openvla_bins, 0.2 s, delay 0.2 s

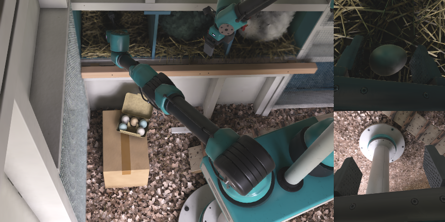R 195 -257 1407, -9 53 84, 72 -54 43, 94. L -251 -386 1766, -23 -41 88, 97 -14 19, 71. Camera 1929, 9 -53 -84

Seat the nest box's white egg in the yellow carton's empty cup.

128 128 128 128 128 128 255 129 128 129 129 127 129 192
